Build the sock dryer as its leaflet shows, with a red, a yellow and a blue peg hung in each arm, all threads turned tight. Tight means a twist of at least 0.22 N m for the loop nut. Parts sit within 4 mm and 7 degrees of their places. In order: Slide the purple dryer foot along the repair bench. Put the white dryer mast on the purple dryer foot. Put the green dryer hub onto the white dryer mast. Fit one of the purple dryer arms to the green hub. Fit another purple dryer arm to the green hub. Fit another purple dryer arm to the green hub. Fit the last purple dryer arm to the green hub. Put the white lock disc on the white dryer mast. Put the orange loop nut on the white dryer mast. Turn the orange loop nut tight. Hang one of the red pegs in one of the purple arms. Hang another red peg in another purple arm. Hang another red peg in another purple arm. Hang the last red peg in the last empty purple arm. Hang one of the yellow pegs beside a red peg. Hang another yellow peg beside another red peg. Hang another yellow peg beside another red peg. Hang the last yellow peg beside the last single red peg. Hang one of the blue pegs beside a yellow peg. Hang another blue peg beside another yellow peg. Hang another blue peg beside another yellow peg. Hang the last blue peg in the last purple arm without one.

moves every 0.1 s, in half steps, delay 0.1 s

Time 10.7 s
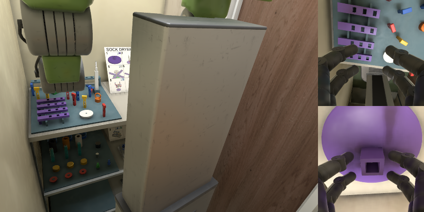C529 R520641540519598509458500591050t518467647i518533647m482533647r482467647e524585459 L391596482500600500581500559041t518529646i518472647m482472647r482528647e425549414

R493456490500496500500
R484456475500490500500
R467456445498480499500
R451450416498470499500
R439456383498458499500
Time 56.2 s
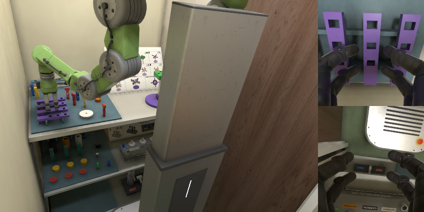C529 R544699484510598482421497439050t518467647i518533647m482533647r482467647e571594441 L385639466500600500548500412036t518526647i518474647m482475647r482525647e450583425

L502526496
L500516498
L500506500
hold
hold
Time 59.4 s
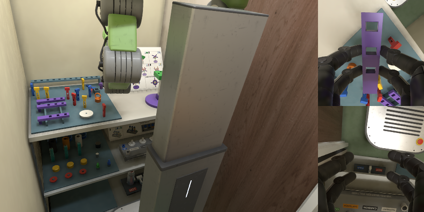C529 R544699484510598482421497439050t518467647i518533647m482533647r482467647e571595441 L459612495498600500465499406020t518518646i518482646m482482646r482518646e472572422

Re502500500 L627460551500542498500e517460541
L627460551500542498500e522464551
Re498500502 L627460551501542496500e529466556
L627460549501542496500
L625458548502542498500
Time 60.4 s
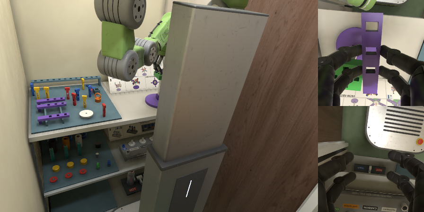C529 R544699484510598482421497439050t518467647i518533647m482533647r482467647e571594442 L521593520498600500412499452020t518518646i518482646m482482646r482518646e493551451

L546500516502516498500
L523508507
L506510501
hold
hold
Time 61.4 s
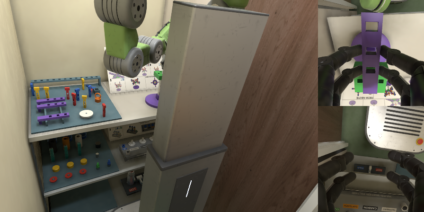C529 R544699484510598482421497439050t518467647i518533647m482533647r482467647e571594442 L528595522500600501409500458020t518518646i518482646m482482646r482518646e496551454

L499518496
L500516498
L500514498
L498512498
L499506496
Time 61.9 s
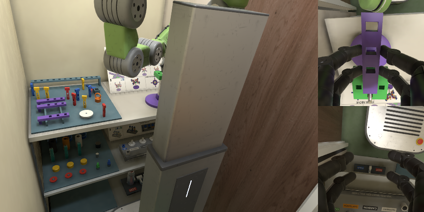C529 R544699484510598482421497439050t518467647i518533647m482533647r482467647e571594442 L528599522500600499409500459020t518518646i518482646m482482646r482518646e496553455

L499502496
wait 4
L499498496i500530485r500470486
L497498494
hold
hold
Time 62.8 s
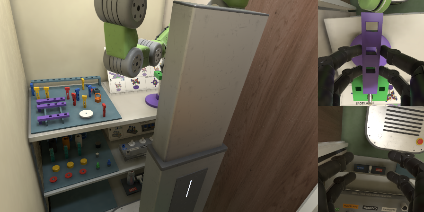C529 R544699484510598482421497439050t518467647i518533647m482533647r482467647e571594442 L527600522500600499409500459020t518518646i518482646m482482646r482518646e495554454

hold
L500508498
L500516498
L498516498
L498510498
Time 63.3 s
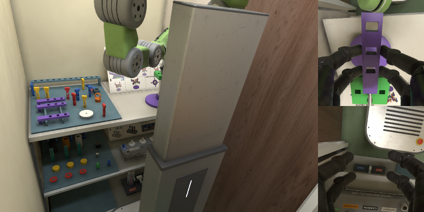C529 R544699484510598482421497439050t518467647i518533647m482533647r482467647e571594442 L527602522500600499409500459020t518518646i518482646m482482646r482518646e495556454

L499506496
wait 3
Lt500490496i500516494m500516494r500484494
Lt500501500i500501500m500501500r500499500
Li500499500m500499500r500501500
Lt500501500i500498500m500499500r500501500
Lt500501500i500498500m500498500r500501500
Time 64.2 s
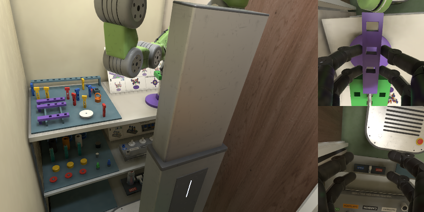C529 R544699484510598482421497439050t518467647i518533647m482533647r482467647e571594442 L527603522500600500409500459024t518520646i518480646m482480647r482520647e495556454

Lt500502500i500498500m500498500r500502500
Lt500505500i500496500m500495500r500506500
Li500496500r500505500
hold
hold
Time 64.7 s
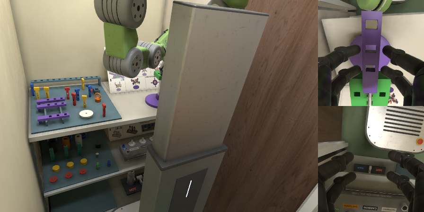C529 R544699484510598482421497439050t518467647i518533647m482533647r482467647e571594442 L527603522500600500409500459034t518525646i518475647m482475647r482525647e495556454

L498494498
L498486498
L492474497500498500500
L476464497500494500500
L452468496500488500500
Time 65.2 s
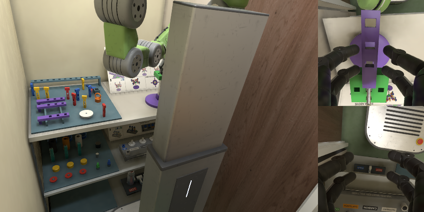C529 R544699484510598482421497439050t518467647i518533647m482533647r482467647e571594442 L526600522500600500409500458035t518525646i518475647m482475647r482526647e495555454

L424484494500480500500
L396504491500472500500
L375518488500468500500
L363526484500464500500
L362528478500462502500e448522467
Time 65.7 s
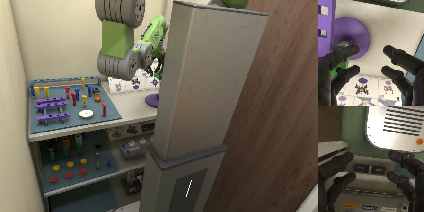C529 R544699484510598482421496439050t518467647i518533647m482533647r482467647e571594442 L498600520501600500423501436035t518525646i518475647m482475647r482526647e482558447

L366528473500462502500e454518466
L371528469500462502500e458518464
L374530464500462502500
L378528460498462502500
L381528456498462502500
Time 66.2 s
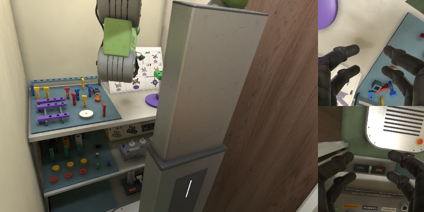C529 R544699484510598482421497439050t518467647i518533647m482533647r482467647e571594442 L464607512501600500449501414035t518525646i518475647m482475647r482526647e472564438

L385528453500462502500
L388530445500462502500
L393528440500462502500
L397528436500462502500e484514470
L400528433500462502500e486510470
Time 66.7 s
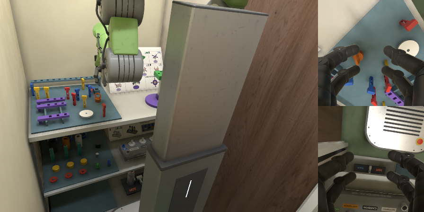C529 R544699484510598482421497439050t518467647i518533647m482533647r482467647e571594442 L435615499501600501481501402035t518525646i518475647m482475647r482526647e466569430

L404528429498462502500
L409530424498462502500
L412528418500462502500
L415528412500462502500
L421528409498462502500
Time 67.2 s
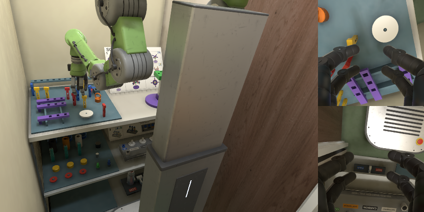C529 R544699484510598482421497439050t518467647i518533647m482533647r482467647e571594442 L411622479501600501515501401035t518525646i518475647m482475647r482526647e462573423

L423528405498462502500
L431528408498464502500
L442532416500470502500
L458538432500476502500e498512486
L472546452498484502500e499510490
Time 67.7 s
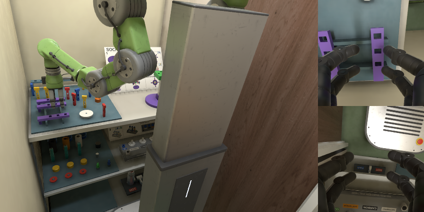C529 R544699484510598482421497439050t518467647i518533647m482533647r482467647e571594442 L394631457501600501543500410035t518525646i518475647m482475647r482526647e460576418

L485544472498490502500
L494532487
L499516496
hold
L502500500
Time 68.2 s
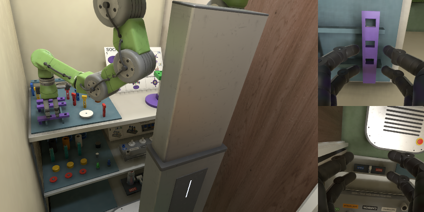C529 R544699484510598482421497439050t518467647i518533647m482533647r482467647e571594442 L392638453501600500547500412035t518525646i518475647m482475647r482526647e460578417

hold
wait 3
L504498501
hold
hold
hold
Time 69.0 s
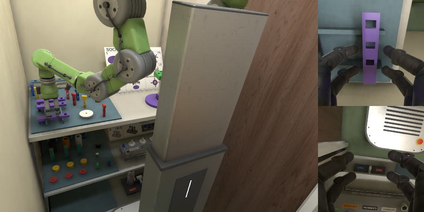C529 R544699484510598482421497439050t518467647i518533647m482533647r482467647e571594442 L392638453500600500547500412035t518525646i518475647m482475647r482526647e460578417

L502514500
L502526500
L502526500
L502518500
hold
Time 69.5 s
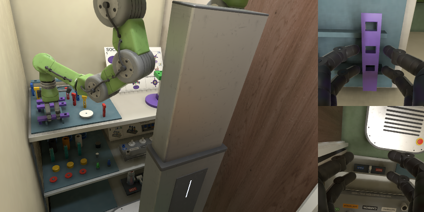C529 R544699484510598482421497439050t518467647i518533647m482533647r482467647e571594442 L392643454501600500547500412035t518525646i518475647m482475647r482526647e460580417

L502502498
hold
hold
Lt500498500i500503500m500503500r500497500
Lt500495500i500505500m500505500r500495500
Lr500495500
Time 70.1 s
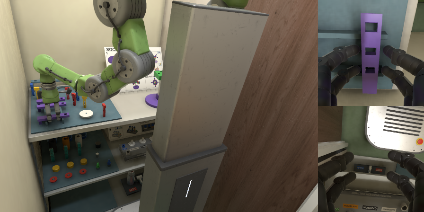C529 R544699484510598482421497439050t518467647i518533647m482533647r482467647e571594442 L392644453500600500547500412033t518524646i518476647m482476647r482525647e460580417

Lt500496500i500505500m500505500r500495500
Lt500496500i500505500m500505500r500495500
Lt500496500m500505500r500495500
Lt500490497i500514495m500514495r500485495
Lt500481491i500528486m500528486r500472486
L500498498t500477488i500534481m500534481r500466481
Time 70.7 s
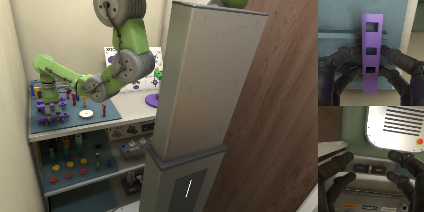C529 R544699484510598482421497439050t518467647i518533647m482533647r482467647e571594442 L392644453500600500547500412021t518518646i518482646m482482646r482518647e460580417

L500488500t500480491i500530485m500530485r500470485
L502476502500502500500r500471485
L505456509500510500500t500479490i500531484m500531484r500469484
L508438519500520500500
L513432538500536500500
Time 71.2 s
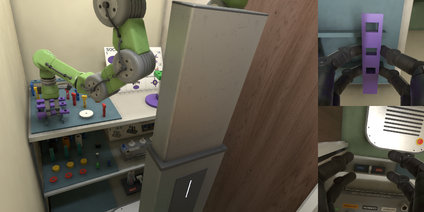C529 R544699484510598482421497439050t518467647i518533647m482533647r482467647e571594442 L393635456500600500541500409020t518518646i518482646m482482646r482518646e460577418

L521438557500554500500
L527450574500570500500
L532462583500580500500
L537470585500584500500
Re500500500 L541474586500586498500e492470533
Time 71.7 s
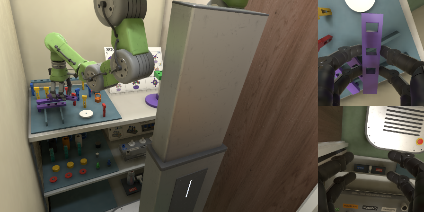C529 R544699484510598482421497439050t518467647i518533647m482533647r482467647e571594442 L400623475500600500479499402020t518518646i518482646m482482646r482518646e458571425

L544474582500586498500
L546474581502586498500
L550474579502586500500
L555474576502586500500
L557472574502584500500
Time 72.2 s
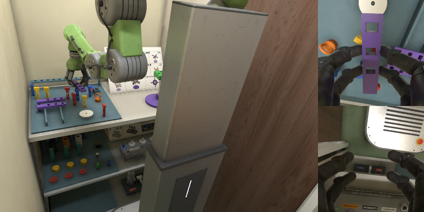C529 R544699484510598482421497439050t518467647i518533647m482533647r482467647e571594442 L412617496500600499416499446020t518518646i518482646m482482646r482518646e457564434

L559474574500586498500
L561474570500586498500
L566474569502584500500
L570474568502584500500
Re500500500 L572474566502586500500e515464542
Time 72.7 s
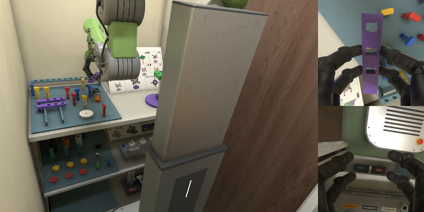C529 R544699484510598482421497439050t518467647i518533647m482533647r482467647e571594442 L429611515499600499402500520020t518518646i518482646m482482646r482518646e459557445

L574472564502586498500
L579472563502586498500
L581474559500584500500
L583474559500586500500
L587474558502586500500
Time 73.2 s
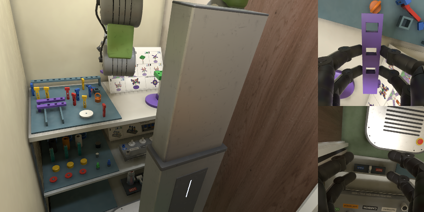C529 R544699484510598482421497439050t518467647i518533647m482533647r482467647e571594441 L450604532499600499446501584020t518518646i518482646m482482646r482518646e465548457

L590472554502584498500e531476544
Re500500500 L592474550502584498500e535488545
L596474551502586498500e538484547
Re500498502 L601474549502586500500e542482548
L603474548502586500500e544480548
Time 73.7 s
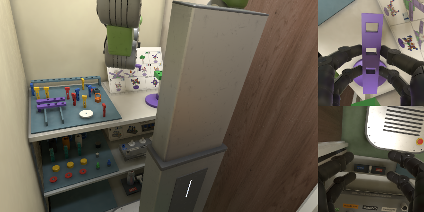C529 R544699484510598482421497439050t518467647i518533647m482533647r482467647e571594441 L475598546499600500521501598020t518518646i518482646m482482646r482518646e475542470

Re500502498 L605472546502586498500e546478548
Re500500500 L607474544502584498500e548476549
L604474540502580498500e551466543
Re500500500 L594478534502572498500e547470540
L575488526502556498500
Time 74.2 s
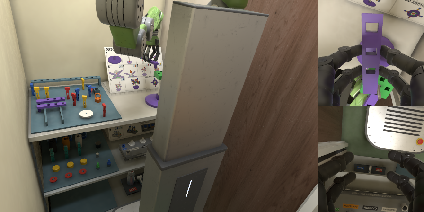C529 R544699484510598482421497439050t518467647i518533647m482533647r482467647e571595441 L502592558499600500581501558020t518518646i518482646m482482646r482518646e488534482

L554498517502540498500
L528510506502522498500
L508514501502508498500
L500510498
hold
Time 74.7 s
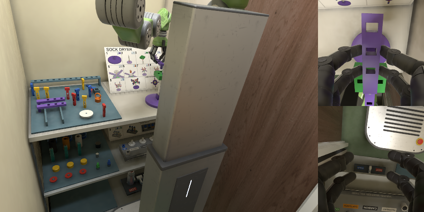C529 R544699484510598482421497439050t518467647i518533647m482533647r482467647e571594441 L510594561500600500591500541020t518518646i518482646m482482646r482518646e492532485

hold
hold
hold
hold
L497498494
L495498493
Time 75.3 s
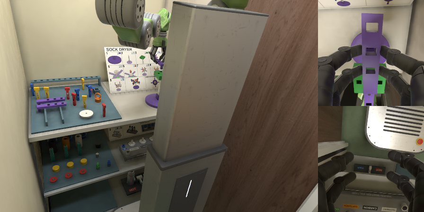C529 R544699484510598482421497439050t518467647i518533647m482533647r482467647e571594441 L510594561500600501591500542020t518518646i518482646m482482646r482518646e492532485

hold
hold
hold
L503506492504502501500
L505512491506502503500
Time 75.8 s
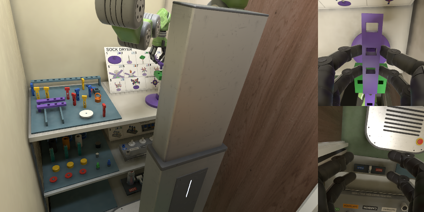C529 R544699484510598482421497439050t518467647i518533647m482533647r482467647e571594441 L510594560500600501591500542020t518518646i518482646m482482646r482518646e492534484

L503516490506500503500
L499512494
L499514496
L498512498
L498508498
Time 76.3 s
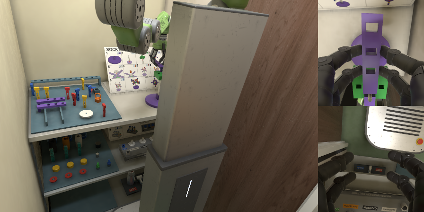C529 R544699484510598482421497439050t518467647i518533647m482533647r482467647e571594441 L510598559499600504591500541020t518518646i518482646m482482646r482518646e493538482

hold
hold
hold
L498506498
L498516498
L498518498
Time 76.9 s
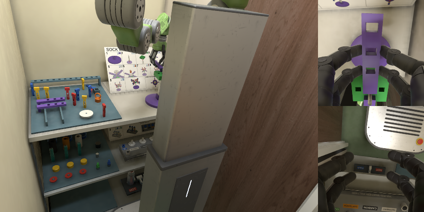C529 R544699484510598482421497439050t518467647i518533647m482533647r482467647e571594441 L510600560499600504591500541020t518518646i518482646m482482646r482518646e493539482

L498512498
hold
hold
hold
Lt500489496i500517494m500517494r500483494
Lt500501500i500501500m500501500r500499500
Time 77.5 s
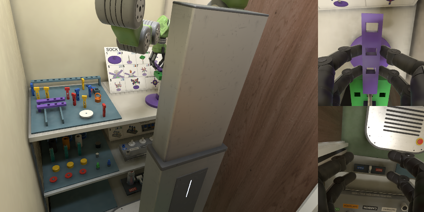C529 R544699484510598482421497439050t518467647i518533647m482533647r482467647e571594441 L510602560499600504591499541021t518518646i518482646m482482646r482518646e493540482

Li500499500m500499500r500501500
Lt500501500i500499500m500499500r500501500
Lt500501500i500498500m500498500r500501500
Lt500502500i500498500m500498500r500502500
Lt500505500i500495500m500495500r500506500
hold
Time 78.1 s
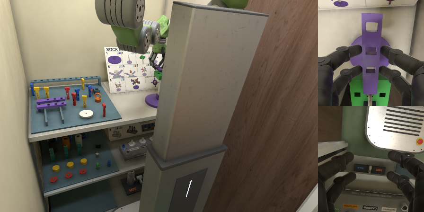C529 R544699484510598482421497439050t518467647i518533647m482533647r482467647e571594441 L510602560499600504591500541027t518521646i518479647m482479647r482521647e493540482

Lr500504500
hold
L499494496
L501486496
L497474496
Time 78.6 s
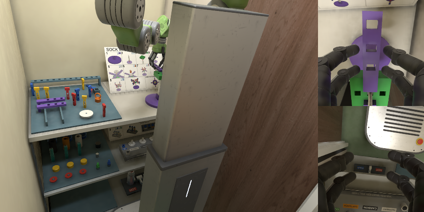C529 R544699484510598482421497439050t518467647i518533647m482533647r482467647e571594441 L510601560499600504591500541035t518525646i518475647m482475647r482526647e493539482

L493460493500498500500
L479464487500492500500
L461480477500486500500
L436500464498480500500
L413514454498472500500
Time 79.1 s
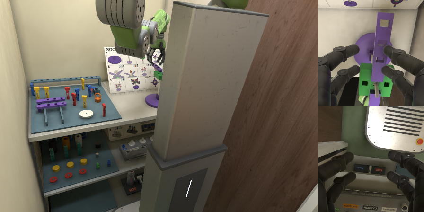C529 R544699484510598482421496439050t518467647i518533647m482533647r482467647e571594441 L503596556499600504587499549035t518525646i518475647m482475647r482526647e488541477

L396524446498466500500
L387530441498462500500
L385530439498460500500
L385530439498460500500
L383532438498460500500
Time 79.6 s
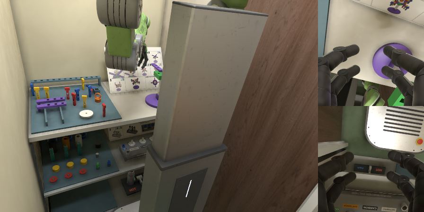C529 R544699484510598482421496439050t518467647i518533647m482533647r482467647e571594441 L474603541499600503566498575035t518525646i518475647m482475647r482526647e475554463

L385532439498460500500
L385530439496460499500
L385530441496460501500
L383530440498460502500
L385530441500460500500
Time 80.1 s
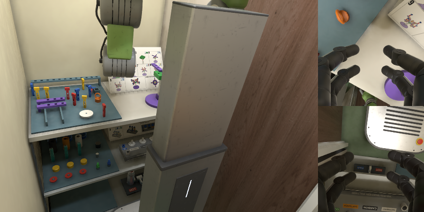C529 R544699484510598482421497439050t518467647i518533647m482533647r482467647e571594441 L444611526498600501535499594035t518525646i518475647m482475647r482526647e464562452

L385530439498462500500
L385530439498462500500
L385530441498460502500
L387528441500460502500
L387528441500462500500
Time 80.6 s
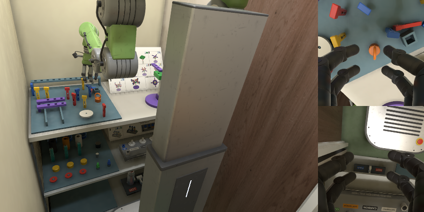C529 R544699484510598482421497439050t518467647i518533647m482533647r482467647e571594441 L413619511499600500499500600035t518525646i518475647m482475647r482526647e453566445

L387528439500462500500
L387528441500460502500
L387528441500460502500
L394530446500464500500
L409532452500470502500
